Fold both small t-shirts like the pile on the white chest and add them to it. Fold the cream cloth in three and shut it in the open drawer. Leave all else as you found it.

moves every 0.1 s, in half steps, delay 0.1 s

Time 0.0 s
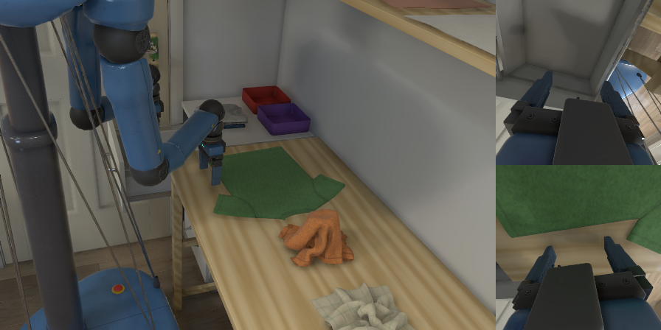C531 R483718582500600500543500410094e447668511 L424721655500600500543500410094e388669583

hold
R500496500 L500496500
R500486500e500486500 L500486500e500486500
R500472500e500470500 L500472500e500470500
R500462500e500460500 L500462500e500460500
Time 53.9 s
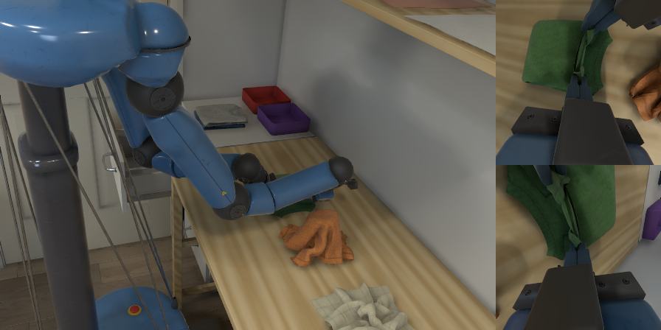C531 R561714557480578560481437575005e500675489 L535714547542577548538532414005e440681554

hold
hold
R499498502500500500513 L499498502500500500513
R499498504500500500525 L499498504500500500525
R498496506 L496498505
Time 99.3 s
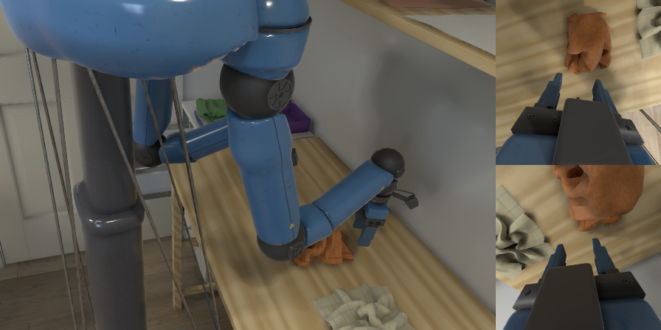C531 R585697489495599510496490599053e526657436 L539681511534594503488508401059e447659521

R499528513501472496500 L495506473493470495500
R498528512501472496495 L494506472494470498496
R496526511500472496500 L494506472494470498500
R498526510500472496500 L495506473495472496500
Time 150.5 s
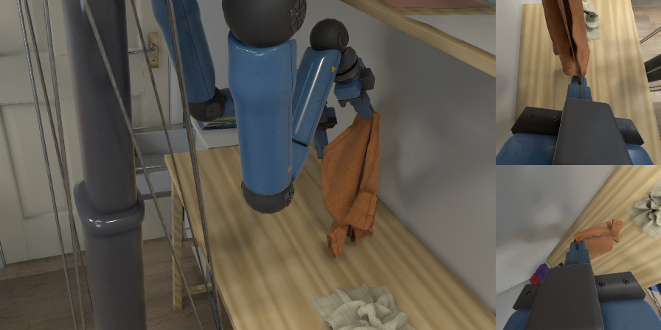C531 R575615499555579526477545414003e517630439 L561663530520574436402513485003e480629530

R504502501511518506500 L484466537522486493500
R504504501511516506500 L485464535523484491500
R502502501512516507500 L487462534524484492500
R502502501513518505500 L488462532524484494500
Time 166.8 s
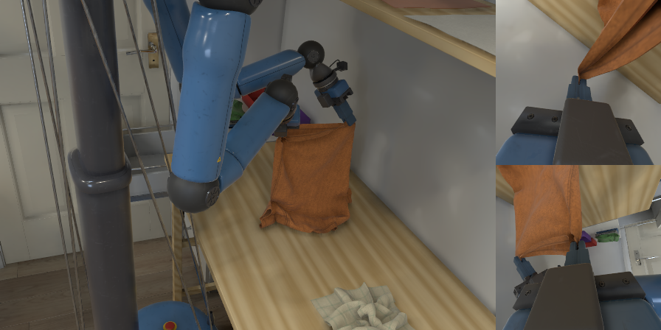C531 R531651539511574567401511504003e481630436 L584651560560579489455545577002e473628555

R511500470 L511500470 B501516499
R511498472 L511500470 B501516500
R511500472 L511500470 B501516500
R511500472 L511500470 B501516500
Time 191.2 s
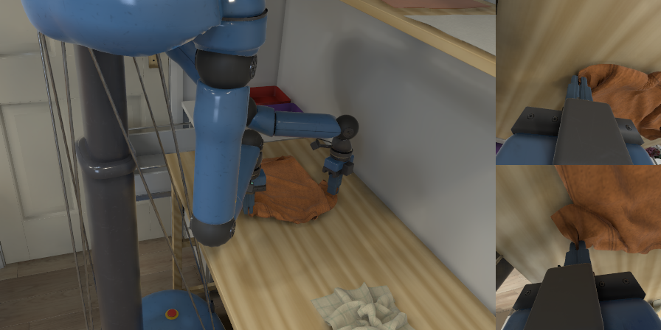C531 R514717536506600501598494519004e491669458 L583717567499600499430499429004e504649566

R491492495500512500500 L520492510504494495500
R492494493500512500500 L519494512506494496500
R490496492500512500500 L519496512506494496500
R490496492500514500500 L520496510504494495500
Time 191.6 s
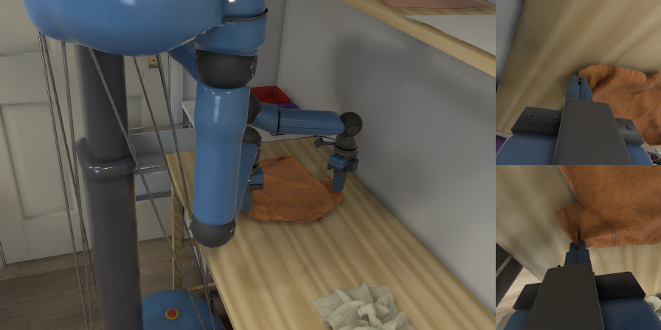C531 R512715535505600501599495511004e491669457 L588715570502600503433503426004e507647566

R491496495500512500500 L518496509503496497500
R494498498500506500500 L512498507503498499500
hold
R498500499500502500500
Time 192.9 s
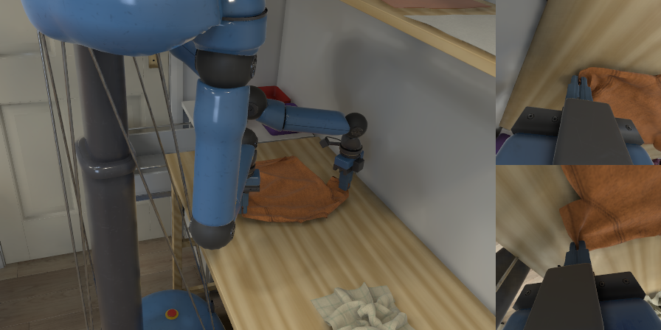C531 R510716533505600500600495503004e491669456 L593716572506600506430508429004e511643567

R498514499 L509518499500510500500
R498516499 L504518500500508500512
L504512501
R500502500 L506504507501502498526
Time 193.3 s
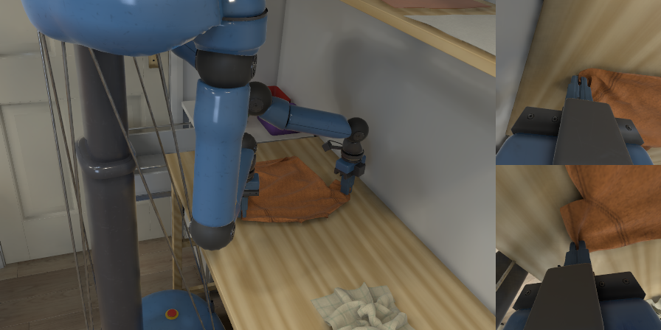C531 R510719533505600500600495503004e491669455 L595719572506600506426508434004e514640567

L510498508
L509498510500500500519
L511496511
L511494511
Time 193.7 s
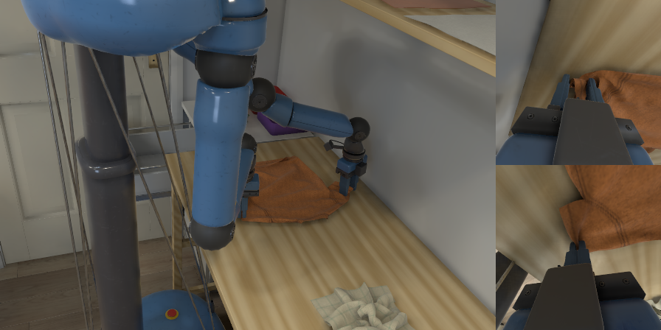C531 R510719533505600500600495503004e491669455 L597719574507600506425509434034e517637567

L511488511503500497500
L513482511504500495500
L508488507503500497500
L503494503503500499503
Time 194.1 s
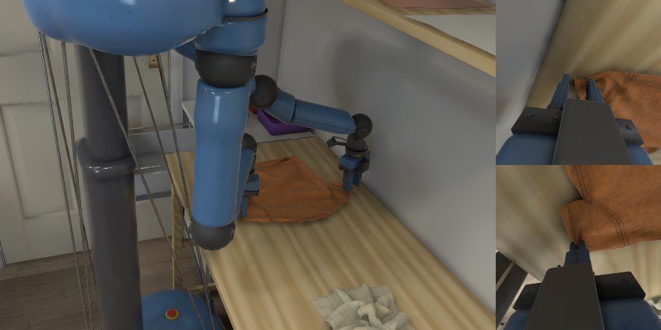C531 R510719533505600500600495503004e491669455 L600717576509599507426512434034e518635568

hold
hold
hold
L498500499500500500503
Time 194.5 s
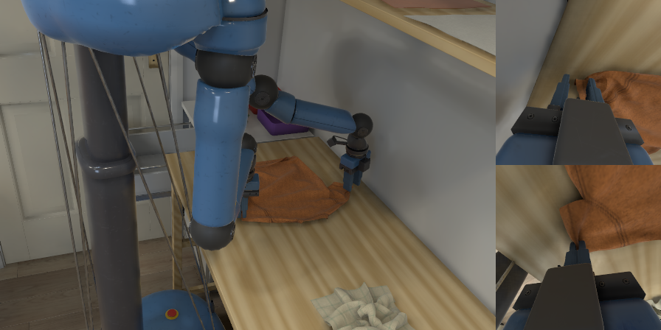C531 R510719533505600500600495503004e491669455 L600716576509599508426512434036e518635568

hold
hold
hold
L499480504
L497460507501502498503
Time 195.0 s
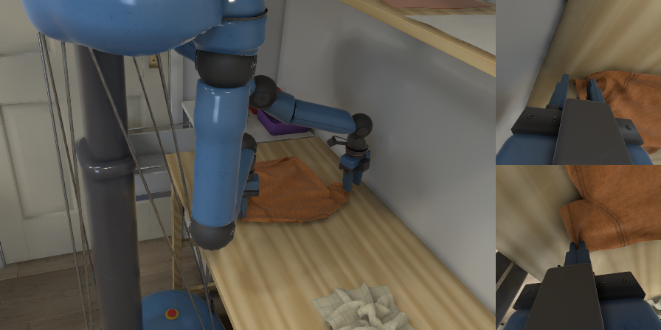C531 R510719533505600500600495503004e491669455 L600716576509599508426512434037e518635568

L486450514501506496500
L471448519501508498505
L450462526500508500500
L435478531500508500500
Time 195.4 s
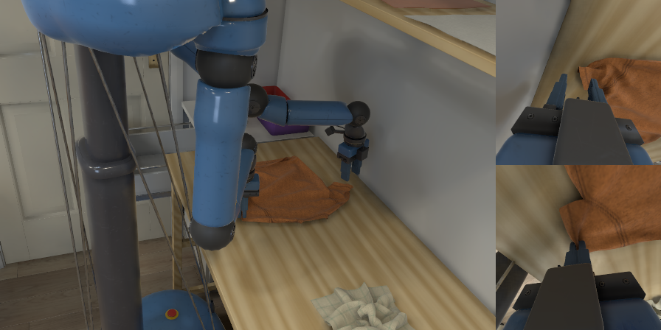C531 R510719533505600500600495503004e491669455 L597706579511599508423514437042e510644569

L427490534502508501500
L424492536502508501504
L422494537499508502500
L422494537499508502500
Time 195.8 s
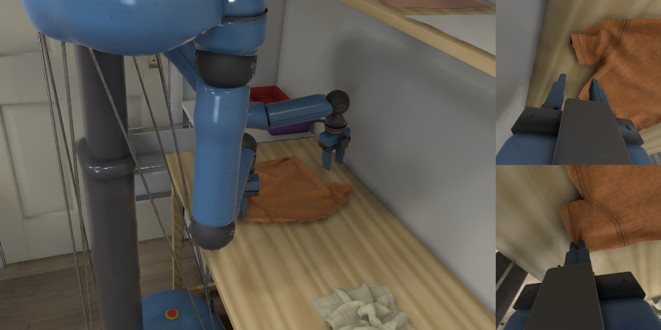C531 R510719533505600500600495503004e491669455 L581702586512599508420515442046e496655571

L423494533500508500500
L423496528500508500500
L420500519499508502500
L417504509499506504503
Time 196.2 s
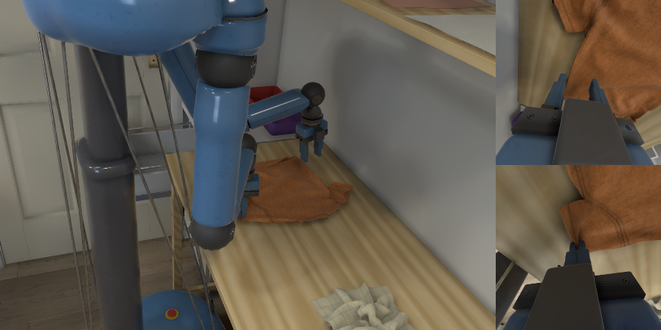C531 R510719533505600500600495503004e491669455 L564701594513599507416514447046e481663573

L416506502499504504500
L415506500499504504504
L417506498499506504500
L417508498498506506500
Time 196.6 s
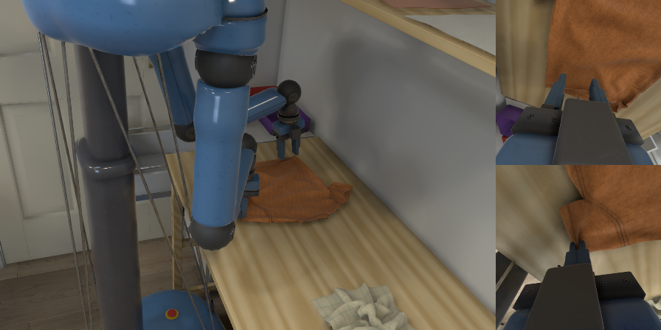C531 R510719533505600500600495503004e491669455 L545702595511599505414512451048e465668571

L416508500498504506500
L415508500499504504500
L415508498499504504500
L415506498499504504500
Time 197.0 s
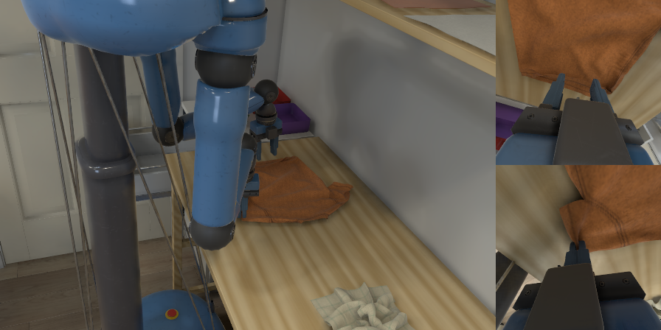C531 R510719533505600500600495503004e491669455 L526704595508600504412509454050e450670567

L417506498499506504500
L419506499499506504500
L436506499
L458504499501502503500
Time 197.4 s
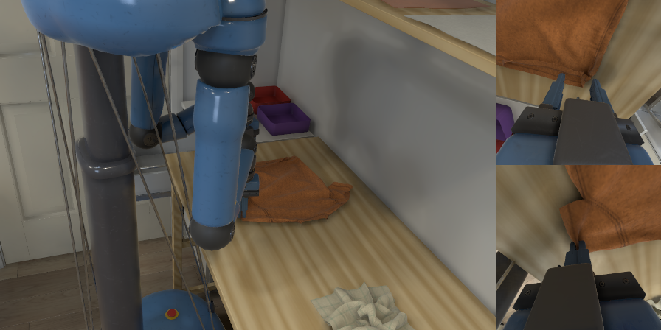C531 R510719533505600500600495503004e491669455 L507705595506600502410506458050e435669560

L478502500
hold
hold
hold
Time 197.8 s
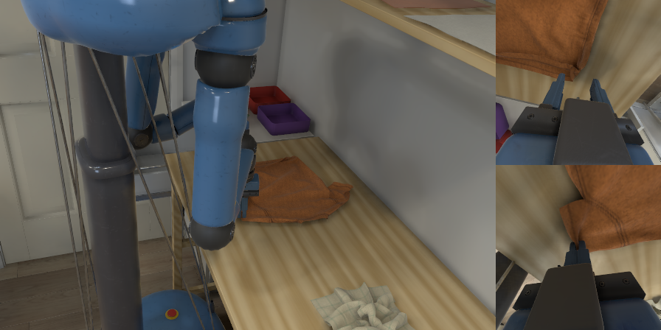C531 R510719533505600500600495503004e491669455 L502706595505600503409506459050e431668557

hold
hold
R500502500e500492500 L500500500e500492500
Re500484500 L500502500e497484497
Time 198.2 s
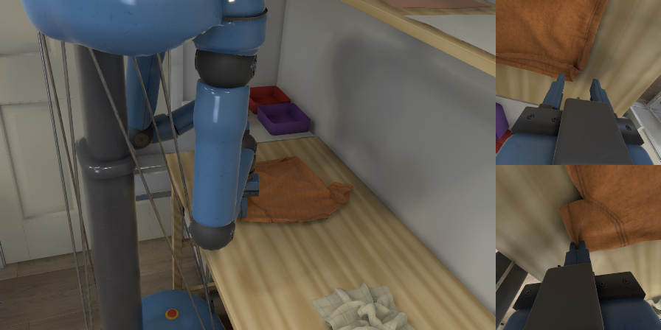C531 R510719533505600500600495503004e491669455 L502706595505600503409506459050e431668557

Re501478498 Le495476496
Re499472497 Le495472496
Re501466498 Le495466496
Re500464500 Le495462496
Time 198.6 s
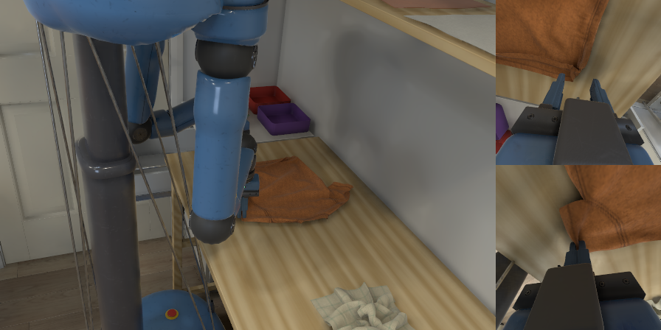C531 R510719533505600500600495503004e491664455 L502706595505600502409505459050e430663556

Re500462500 Le495460496
Re500460500 Le497460497
Re501462503 Le496460499
Re501464503 Le498462499
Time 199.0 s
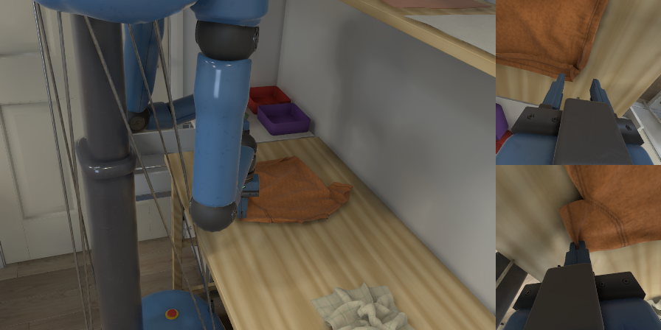C531 R510719533505600500600495503004e491656455 L502706595505600502409505459050e429654556

Re501468503 L500498500e500466500
R500498500e501472503 Le500472500
Re501478503 Le500478500
R500498500 L500498500
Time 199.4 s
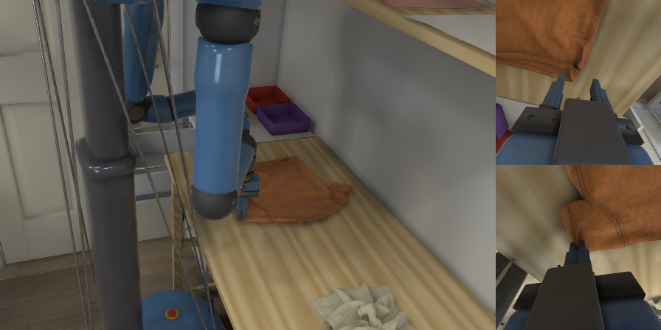C531 R510719533505600500600495503004e491648455 L502706595505600502409505459050e428647556

hold
hold
hold
hold
L501506503500504500500
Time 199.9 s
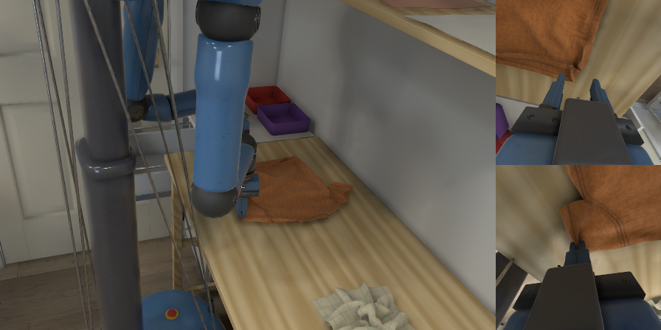C531 R510719533505600500600495503004e491647456 L502706595505600503409506459050e428646555

L504514506501512498500
L507520509499518497500
L509526510499520497497
L509530510501520496500
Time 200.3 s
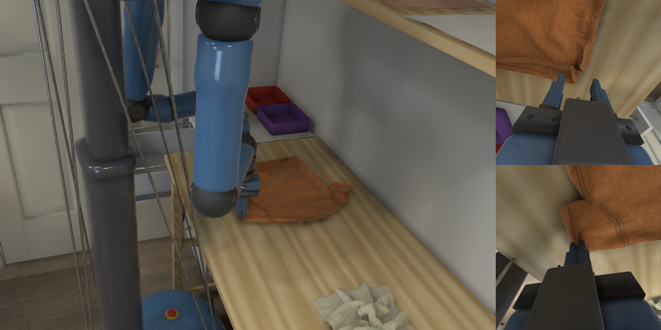C531 R510719533505600500600495503004e491647456 L502709596506600502406506466050e429646556

L506534507501518496500
L502532505501510498500
L501526503
L500520500
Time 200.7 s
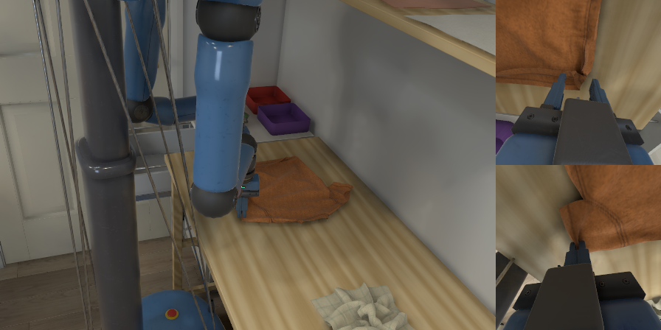C531 R510719533505600500600495503004e491647456 L504716598508600501403508478047e431646556

L500514500
L500512500
L500510500500500500493
L498504499
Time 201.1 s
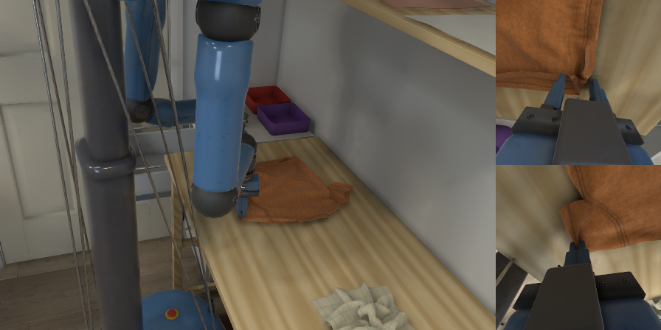C531 R510719533505600500600495503004e491647456 L504720598508600501403508478047e432646556

L494500498500500500493
L493500497
L494500498500500500490
L494498500500500500490
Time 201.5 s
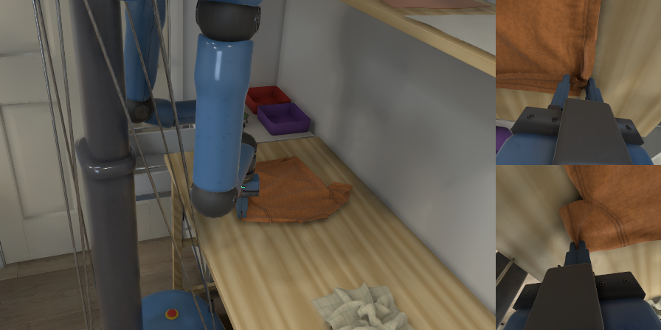C531 R510719533505600500600495503004e491647456 L503721597508600501403508478033e431646556

L494498500500500500494
L494500498
L494500498500500500490
L494498498
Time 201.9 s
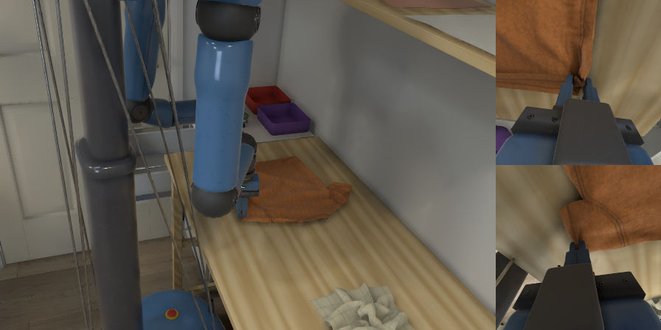C531 R510719533505600500600495503004e491647456 L502721597508600501403508478023e430646555

L494498498500500500490
L494500500500500500493
L494500500500500500493
L496498499500500500493
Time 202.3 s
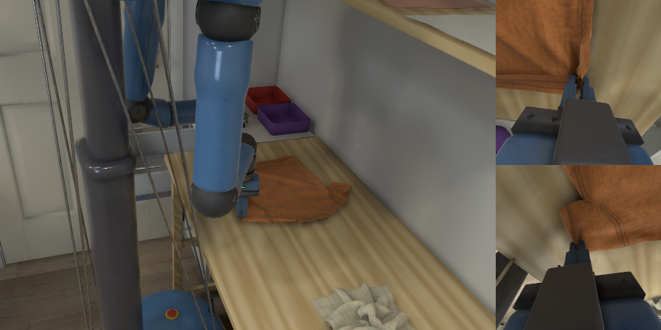C531 R510719533505600500600495503004e491647456 L501721597508600501403508478013e429646555

hold
L500500500
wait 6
R502484501 L500494500499498502500
R506470502501498503500 L502488501500498504500
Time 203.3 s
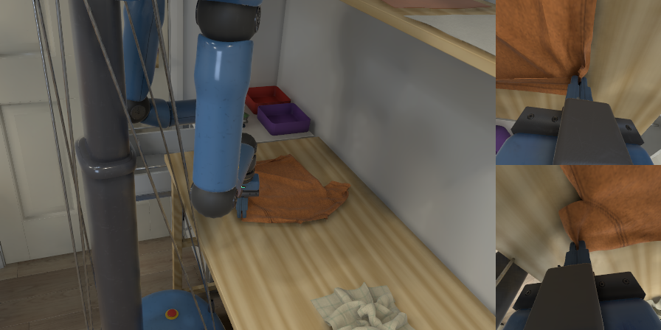C531 R510719533505600500600495503004e491647456 L500720597508600501403508478004e429646554

R509466504500494504500 L504486501500498506500
R514464508500492504500 L504484501497496507500
R523462513500492504500 L507482505496494509500
R532464517502492507500 L509484505496496511500
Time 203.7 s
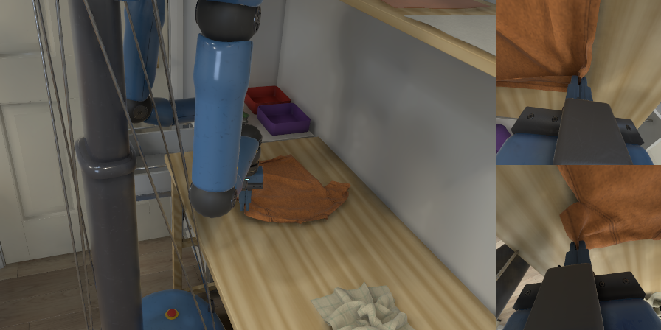C531 R512712534503600501600497507004e490647456 L501718597504600500403504476004e431646556

R540466519502490507500 L511484504495494513500
R545468523502488507500 L511484504497494514500
R551472528503486508500 L512486507497494514500
R556476528503484510500 L514488508494492515500
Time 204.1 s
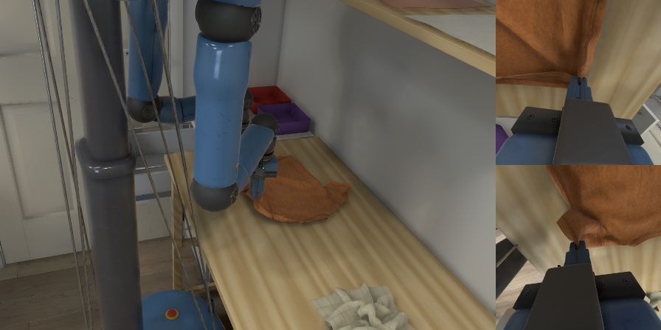C531 R521704538497600503599502515004e491648463 L503714598495600498404494472004e437647560

R560482529502484511500 L516488508494492515500
R564488533504482512500 L518490509496492516500
R564494533504482512500 L518494509495492518500
R563500532504482512500 L517496506494492517500
